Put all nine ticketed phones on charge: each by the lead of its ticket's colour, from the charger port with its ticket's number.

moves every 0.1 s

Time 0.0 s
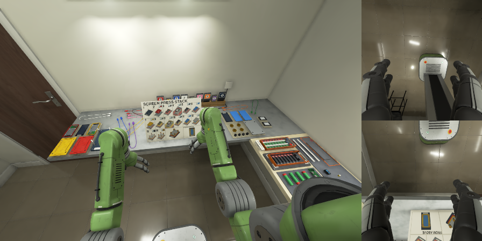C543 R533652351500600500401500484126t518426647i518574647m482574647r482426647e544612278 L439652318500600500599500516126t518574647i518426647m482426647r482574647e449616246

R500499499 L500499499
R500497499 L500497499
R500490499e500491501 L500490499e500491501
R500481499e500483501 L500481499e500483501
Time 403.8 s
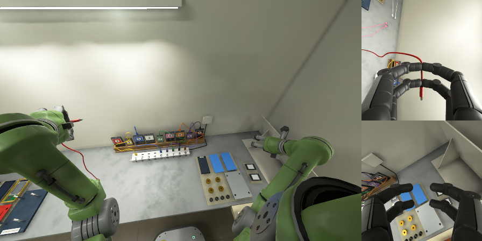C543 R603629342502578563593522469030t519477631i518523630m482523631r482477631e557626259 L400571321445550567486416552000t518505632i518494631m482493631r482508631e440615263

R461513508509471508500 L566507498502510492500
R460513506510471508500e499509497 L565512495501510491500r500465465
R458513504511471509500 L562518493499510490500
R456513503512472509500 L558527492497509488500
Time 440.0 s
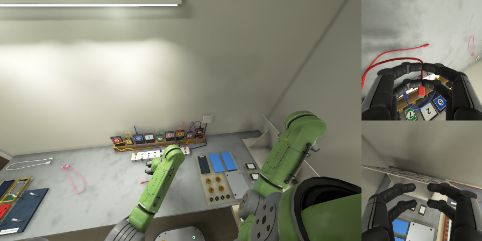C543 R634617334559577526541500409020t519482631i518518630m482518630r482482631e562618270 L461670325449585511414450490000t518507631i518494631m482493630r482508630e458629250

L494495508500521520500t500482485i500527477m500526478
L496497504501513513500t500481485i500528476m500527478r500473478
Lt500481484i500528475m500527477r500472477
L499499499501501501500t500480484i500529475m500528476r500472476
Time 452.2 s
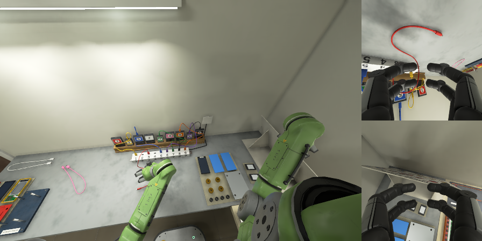C543 R634619334559577526541500409020t519482631i518518630m482518630r482482631e562619269 L447676325443577527436479426018t518517631i518483631m482483631r482516631e452640238

L499500490502478478500
L499500490502477478500
L499501490501476479500
L499502490500476480500
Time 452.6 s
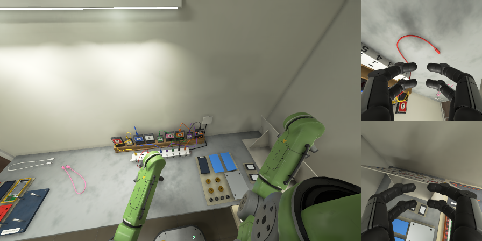C543 R634618334559577526541500409020t519482631i518518630m482518630r482482631e562619269 L448676321463592514460498408018t518517631i518483631m482483631r482516631e452636239

L499504490500476480500
L498506491500475481500
L498507492499475482500
L498508493498475482500
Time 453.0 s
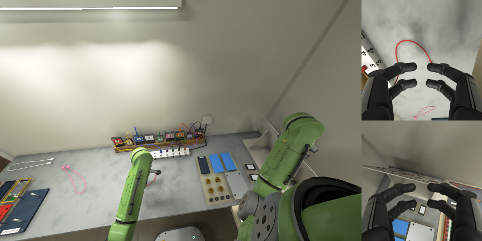C543 R634618334559577526541500409020t519482631i518518630m482518630r482482631e562619269 L448679317485599504494503400018t518517631i518483631m482483631r482516631e451633239

L498508495498478484500
L498508497498482488500
L499511498499490493500
L500514499500496497500
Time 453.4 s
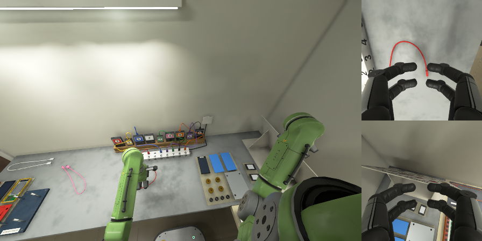C543 R634618334559577526541500409020t519482631i518518630m482518630r482482631e562619269 L448684316500600500516500401018t518517631i518483631m482483631r482516631e450632240

L500511498
hold
hold
L499499499
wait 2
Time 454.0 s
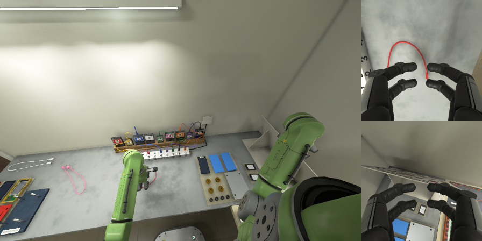C543 R634618334559577526541500409020t519482631i518518630m482518630r482482631e562619269 L448686316500600500517500401018t518517631i518483631m482483631r482516631e450633240

hold
L499499500
hold
L500499499
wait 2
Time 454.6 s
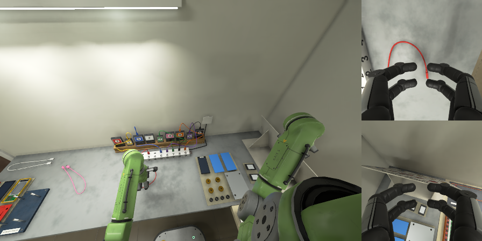C543 R634618334559577526541500409020t519482631i518518630m482518630r482482631e562619269 L448685316500600500517500401018t518517631i518483631m482483631r482516631e450633240

L495505495500498500500
L490512491500495500500
L487518487500493500500
L487520487500492500500
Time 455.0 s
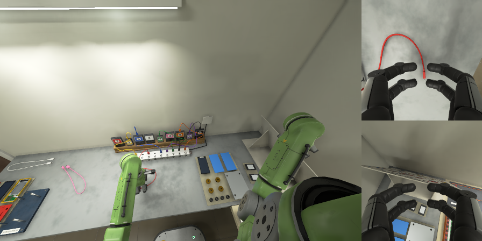C543 R634618334559577526541500409020t519482631i518518630m482518630r482482631e562619269 L444691313500600500524500403018t518517631i518483631m482483631r482516631e450634237

L491519491500493500500
L495517495501494500500
L498515498
L499513500
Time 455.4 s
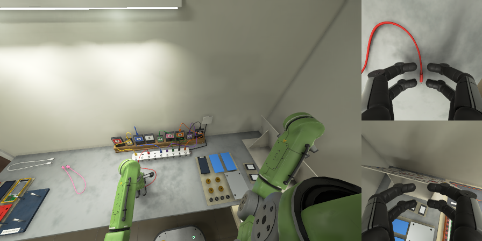C543 R634618334559577526541500409020t519482631i518518630m482518630r482482631e562619269 L442698311500600500530500405018t518517631i518483631m482483631r482516631e450636234

L500509501
L499506501
L498502503
L498500505500500500500
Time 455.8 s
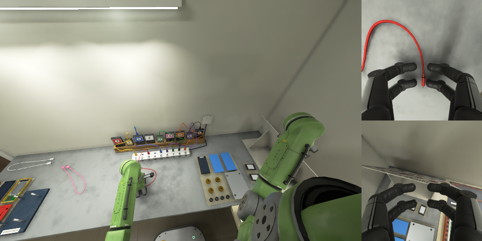C543 R634618334559577526541500409020t519482631i518518630m482518630r482482631e562619269 L442700313500600500530500405018t518517631i518483631m482483631r482516631e450637235

L498499505
L498500505
L498500505
L498498505
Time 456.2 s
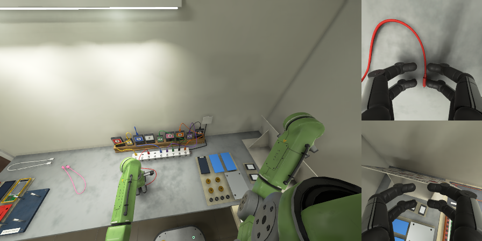C543 R634618334559577526541500409020t519482631i518518630m482518630r482482631e562619269 L441700315500600500530500405018t518517631i518483631m482483631r482517631e450637238

L498493502
L500487500
L505479498
L510474497
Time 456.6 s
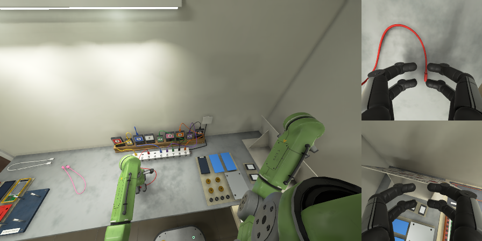C543 R634618334559577526541500409020t519482631i518518630m482518630r482482631e562619269 L443694315500600500530500405018t518517631i518483631m482483631r482517631e450635239

L512470497
L512472497e501493501
L507482498e500497501
L502493499
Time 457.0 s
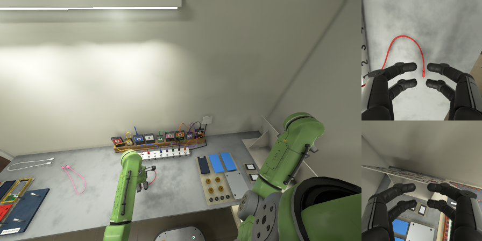C543 R634618334559577526541500409020t519482631i518518630m482518630r482482631e562619269 L446685315500600500530500405018t518517631i518483631m482483631r482517631e450633238

hold
hold
hold
hold
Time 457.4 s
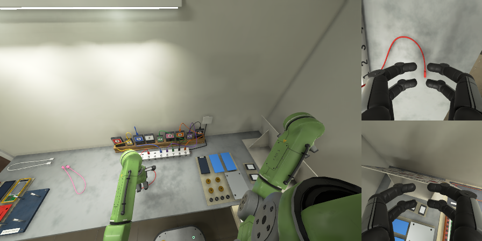C543 R634618334559577526541500409020t519482631i518518630m482518630r482482631e562619269 L447685315500600500530500405018t518517631i518483631m482483631r482517631e450632238

hold
hold
L499510495500498500500
L497521492500496500500
L497526492500495500500
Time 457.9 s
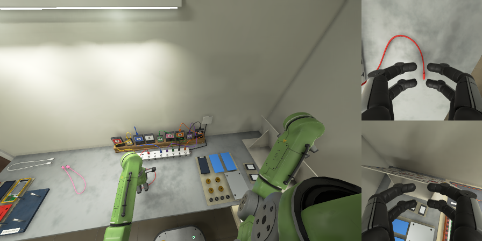C543 R634618334559577526541500409020t519482631i518518630m482518630r482482631e562619269 L446689313500600500533500406018t518517631i518483631m482483631r482517631e450634237

L498523494500495500500
L499520496
L499517498
L499512499
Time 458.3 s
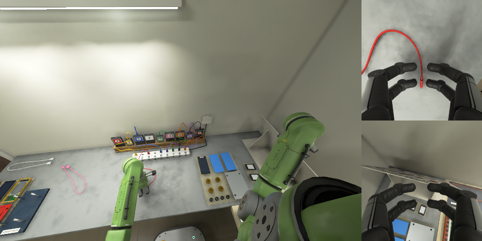C543 R634618334559577526541500409020t519482631i518518630m482518630r482482631e562619269 L446697312500600500537500407018t518517631i518483631m482483631r482517631e450636236

L500509499501500500500
L500506499
L500505498
hold
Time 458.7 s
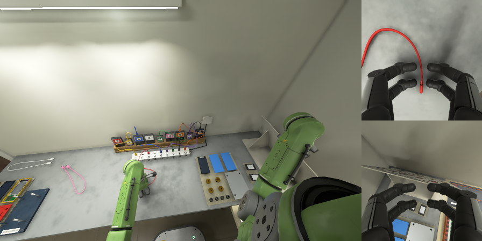C543 R634618334559577526541500409020t519482631i518518630m482518630r482482631e562619269 L446701312500600500537500407018t518517631i518483631m482483631r482517631e450637235

hold
hold
Lt500495500i500505500m500505500r500495500
hold
Li500505500m500505500r500495500
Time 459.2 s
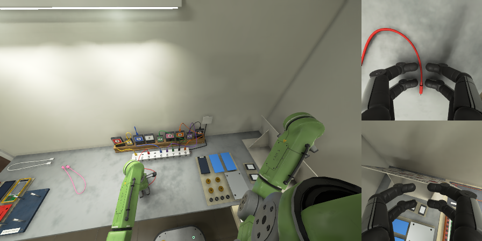C543 R634618334559577526541500409020t519482631i518518630m482518630r482482631e562619269 L446701312500600500537500407011t518513631i518486631m482487631r482513631e450637235

Lt500497500i500505500m500505500r500495500
Lt500497500i500505500m500505500r500495500
Lt500496500i500505500m500505500r500495500
Lt500496500i500505500m500505500r500495500
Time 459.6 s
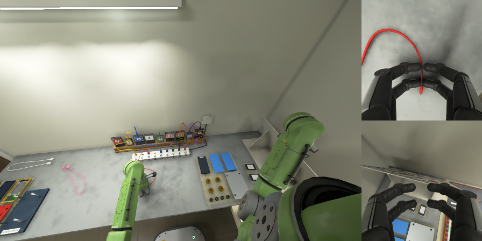C543 R634618334559577526541500409020t519482631i518518630m482518630r482482631e562619269 L446701312500600500537500407003t518510631i518491631m482491631r482509631e450637235

Lt500496500i500505500m500500499r500500499
L499500499t500496500i500505500m500500499r500500499
Lt500495499i500506499
Lt500494499
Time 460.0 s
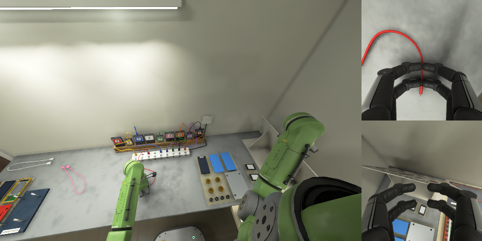C543 R634618334559577526541500409020t519482631i518518630m482518630r482482631e562619269 L446701312500600500537500407000t518507632i518494633m482492631r482508631e450637235

Lt500495496i500508495m500506497r500494497
Lt500495495i500509494m500507497r500493497
Lt500494495r500493497
Li500510493m500508496r500492496
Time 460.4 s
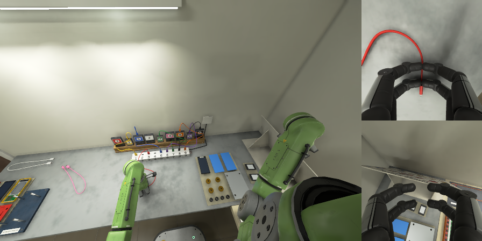C543 R634618334559577526541500409020t519482631i518518630m482518630r482482631e562619269 L446701312500600500537500407000t518507632i518494633m482492631r482508631e450637235

Lt500493495i500511493r500491495
R499497499501500499500t500496500i500504500m500504500r500496500 L500499499t500492495i500512493m500509495
R497492501503501495500t500495500i500505500m500505500r500495500 L500496499t500492494i500513492m500510494r500490494
R494487503506503490500 L500492499t500491494m500511494r500489494
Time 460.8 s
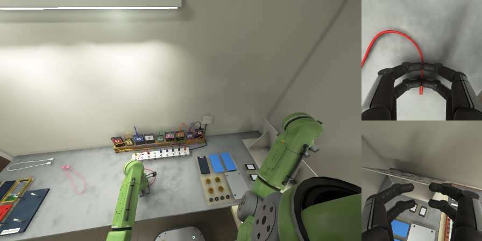C543 R634616334562573528540501408028t519478631i518522631m482521630r482478631e561620269 L446700312500600500537500407000t518507632i518494633m482492631r482508631e450637235

R489483506509504485500 L499487499t500491493i500514490m500512493r500488493
R484482509512505480500 L499482499t500490493i500515490
R479486513515505477500 L499477498m500513492r500487492
R474494515517504475500 L501476498502498499500t500489492i500516489m500514491r500486491
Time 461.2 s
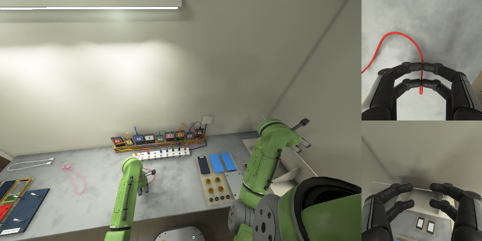C543 R628610339581547533534507406030t519477631i518523631m482523630r482477631e555627265 L446692312500600501537501407000t518507632i518494632m482492631r482508631e450635235

R469503516517502475500 L503479497509494498500i500517488m500515491r500485491
R466510516517499474500 L505483495517491497500t500488491i500518487m500516490r500484490
R464516514517495475500 L508485493523488494500i500519487m500516489r500484489
R462519512517492475500 L510487493525487492500t500487490i500519486m500517488r500483488
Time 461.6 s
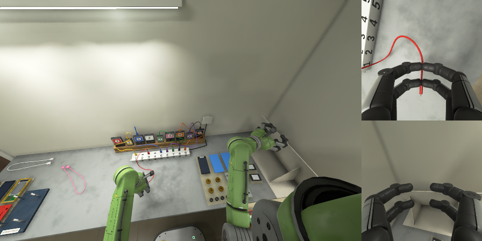C543 R614613346590508542541516410030t519477631i518523631m482523630r482477631e548638251 L449685311504597526550520416000t518507632i518494632m482492631r482508631e451634221

R461521509517489476500 L513489494526487489500i500520485m500518488r500482488
R461523508515486476500 L516490496525488487500t500486490i500521485m500518487r500482487
R461523505513483477500 L517492498524489485500t500486489i500521484m500519486r500481486
R461522503511480478500 L518493500523489483500t500485489i500522483m500520486r500480486
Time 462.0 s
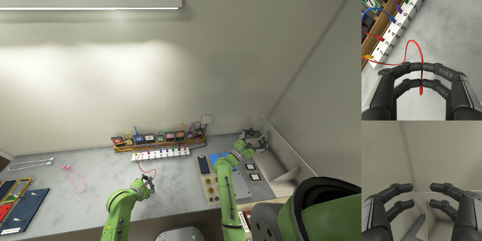C543 R597620349576470557563517424030t519477631i518523631m482523630r482477631e547644238 L455681311514580558568535436000t518507632i518494632m482492631r482508631e453631200

R460521500510478480500 L518495500523489480500t500485488i500523482m500521485r500480485
R460519499508477481500e498501486 L517495500522490479500m500521484r500479484e504502467
R459517498506476482500e497498491 L515496498520489479500t500484487i500524481m500522484r500478484e500501472
R458515497504475482500 L513496498519488478500t500483487i500525480m500522483r500478483
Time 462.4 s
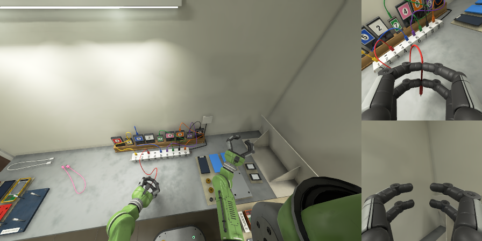C543 R582625349549449570584507446030t519477631i518523631m482523630r482477631e546644230 L462678312522558579584530455000t518507632i518494632m482492631r482508631e455630187

R457512497502473483500 L510497497516487477500t500483486i500525479m500523482r500477482
R458512498500474485500 L507497497514486477500t500482486i500526479r500476482
R463510499499476487500 L504497498510487479500t500482485i500526478m500524481r500476481
R467509499499479489500e493501501 L503497498508489481500i500527477m500525480r500475480e466491504
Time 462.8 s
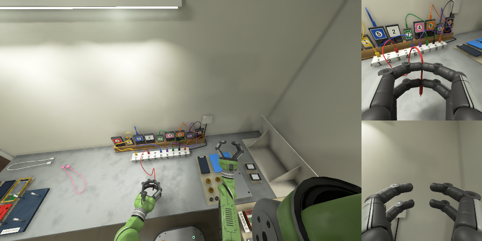C543 R563630348507442581598487482030t519477631i518523631m482523630r482477631e543644226 L465676311519533593597505478000t518506632i518494632m482492631r482508631e445627182

R469509499498479489500e491503503 L503494500507489480500t500481484i500528476m500526479e461485515
R465511498496476488500 L502494501505486478500r500474479e453490522
R462514496494473488500 L499494503502483476500i500529475m500527478r500473478e449500529
R462518494493472489500 L499495505498481477500t500480483i500529474m500527477r500473477e453507535
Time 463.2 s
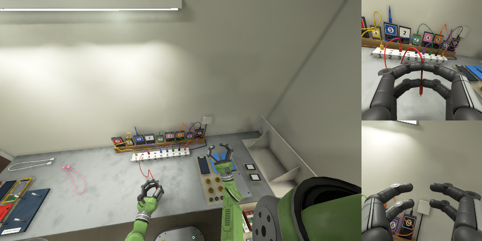C543 R547636346471448580595472516030t519477631i518523631m482523630r482477631e539645227 L465674311509523597597475497000t518506632i518494632m482492631r482508631e427625189

R464521492492472489500 L501494506493480478500t500479482i500530473m500528476r500472476e464509539
R467524489490472489500 L505493506489479480500i500530472e479512538
R470526487489472490500 L508493505485479482500t500479481i500531471m500529475r500471475e494511534
R472527485488472491500 L511493504483480484500t500478481m500529474r500471474e508511529
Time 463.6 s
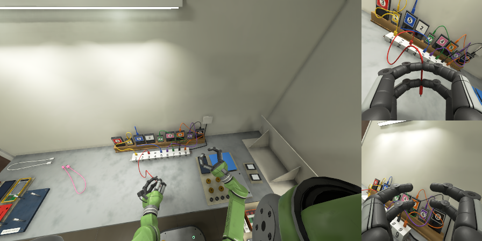C543 R532646341436465568577465554030t519477631i518523631m482523630r482477631e539647232 L466672313490539592583452529000t518506632i518494632m482492631r482508631e418628203

R474527485488472491500 L511492503482480485500t500478480i500532469m500530473r500470473
R475528484487472492500 L510493502481480485500
R475527485487472492500 L508495503480480486500t500477479i500533468m500531472r500469472
R475527485487472492500 L506496505479481486500i500533467m500531471r500469471
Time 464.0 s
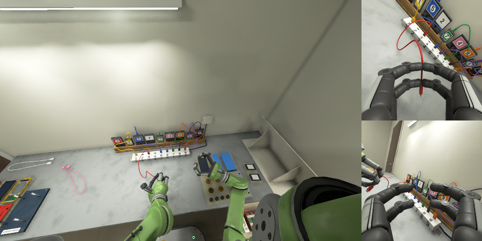C543 R521658334411483543546470583030t519477631i518523631m482523630r482477631e542648239 L470671314477565573559450563000t518506632i518494632m482492631r482508631e427632212

R476527486487472493500 L504496506479481486500t500476478i500534466m500532470r500468470
R476527488487472494500 L503497508479481486500
R476525490487474494500 L502497510479482486500i500535465m500533469r500467469
R479520492489477495500 L500498512479483486500t500475477i500535464m500533468r500467468
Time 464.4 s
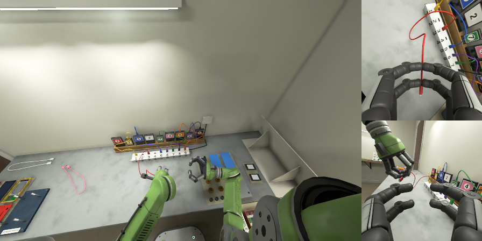C543 R510669328401496510510485598030t519477631i518523631m482523630r482477631e548649251 L471670316478587544531463588000t518506632i518494633m482492631r482508631e443633223

R483514494491482496500 L498498513479483486500t500475476i500535463m500534467r500467467
R487509496494487497500 L497499514479483485500i500536461m500534466r500466466
R491505497496491497500 L496499514480484485500t500474475
R496502498 L496498511483486487500i500536460m500535465r500465465
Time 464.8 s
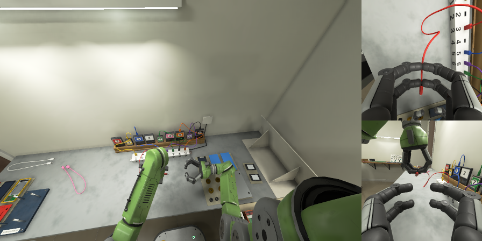C543 R505673326400500493493493599030t519477631i518523631m482523630r482477631e550649259 L470670321491599513503487599000t518506632i518494633m482492631r482508631e452630240

L497498508486489490500
L498499505490493493500
L498500503494495495500i500537460
hold
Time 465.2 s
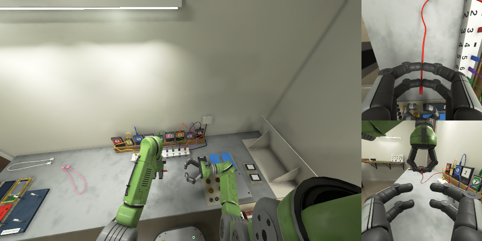C543 R505673326400500493493493599030t519477631i518523631m482523630r482477631e550649259 L469670323500600500493500600000t518506632i518494633m482492631r482508631e454626250

hold
hold
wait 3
R500501500
hold
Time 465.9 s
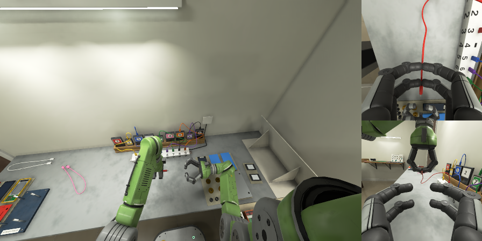C543 R506673326400500493493493599030t519477631i518523631m482523630r482477631e550649259 L470670323500600500493500600000t518506632i518494633m482492631r482508631e454626250

hold
hold
R478499497
R457498496
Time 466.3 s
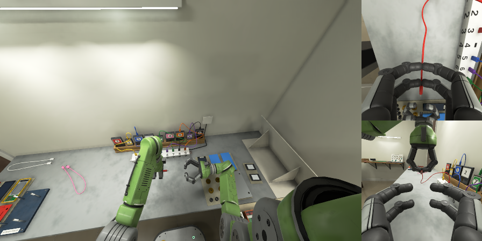C543 R505674326400500493493493599030t519477631i518523631m482523630r482477631e550649259 L470670323500600500493500600000t518506632i518494633m482492631r482508631e454626250

R446498495
R448498496
R461499496
R476498497
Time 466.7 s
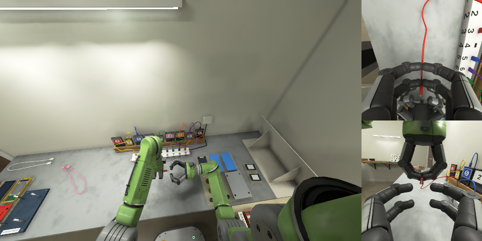C543 R483673324400500492492493599030t519477631i518523631m482523630r482477631e548649256 L470670323500600500493500600000t518506632i518494633m482492631r482508631e454626250

R484499498
R487499498
R491499498
hold
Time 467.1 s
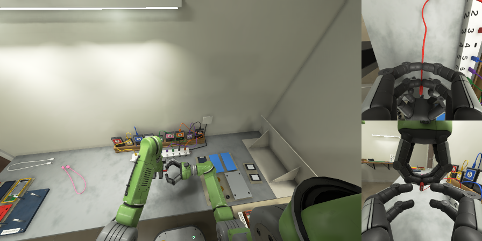C543 R478673324400500493493493599030t519477631i518523631m482523630r482477631e547649255 L470670323500600500493500600000t518506632i518494633m482492631r482508631e454626250

hold
Rt500504500i500497500m500497500r500503500
Rt500506500i500495500m500495500r500505500
Ri500495500r500505500
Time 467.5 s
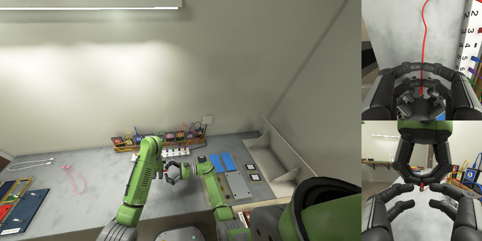C543 R477673324400500493493493599025t519480631i518521631m482521630r482479631e547649255 L470670323500600500493500600000t518506632i518494633m482492631r482508631e454626250

Rt500503500i500495500m500495500r500505500
Rt500502500i500495500m500495500r500505500
Ri500495500m500495500r500505500
Rt500503500i500495500m500495500r500505500
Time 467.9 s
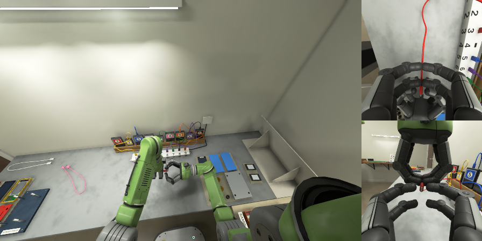C543 R477673324400500493493493599015t519484631i518515631m482515630r482485631e547649255 L470670323500600500493500600000t518506632i518494633m482492631r482508631e454626250

Rt500503500i500495500m500495500r500505500
Rt500504500i500495500m500495500r500505500
Rt500504500i500495500m500495500r500505500
Rt500504500i500500499m500495500r500505500
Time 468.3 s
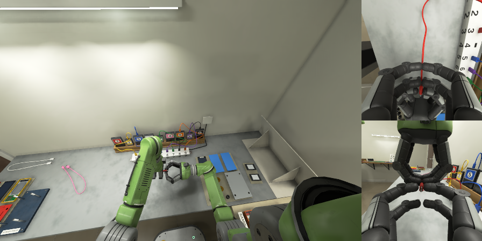C543 R477673324400500493493493599006t519488631i518510631m482509630r482491631e547649255 L470670323500600500493500600000t518506632i518494633m482492631r482507631e454626250

Rt500504500i500501500m500495500r500505500
Rt500500499i500498499m500499499r500501499
Rt499508493i500483490m500486490r500514489
Rt499517486i500471477m500475477r500526476 Lt500474474
